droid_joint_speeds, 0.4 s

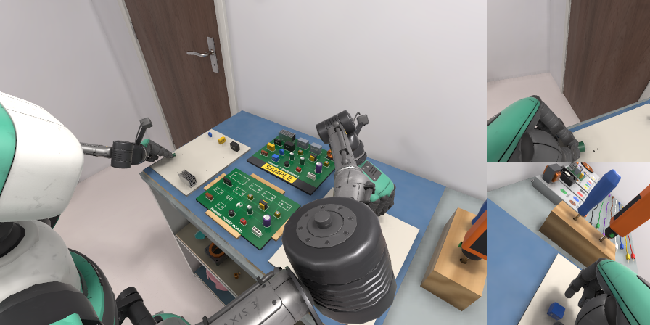R joints 121 23 -116 60 80 -99 122, 670 -269 60, 0 0 -100, 0 -100 0, 21, tips 15 21 124, 15 71 125, 7 44 74, -10 40 66, -21 39 59. L joints 120 88 -119 142 25 -89 157, 489 348 45, 65 -9 -75, -13 -99 0, 0, tips 14 -39 125, 17 -50 125, 6 -44 74, -10 -41 65, -21 -39 59. Torso joints 127. Base. Camera 219 -349 551, 51 57 -64, 69 -72 -10

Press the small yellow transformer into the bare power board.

[0.01, 0.01, 0.00, 0.02, 0.00, 0.00, 0.01, 0.78, 0.000, 0.000, 0.000, 0.000, 0.000, 0.000, 0.000, 0.000, 0.000, 0.000, 0.000, 0.000, 0.000, 0.000, 0.000, 0.03, 0.02, 0.05, 0.02, 0.06, -0.03, -0.05, 1.00, 0.000, -0.008, -0.001, 0.000, 0.007, -0.002, 0.000, 0.000, 0.000, 0.000, 0.000, 0.000, 0.000, 0.000, 0.000, 0.001, 0.000, 0.000, -0.002]
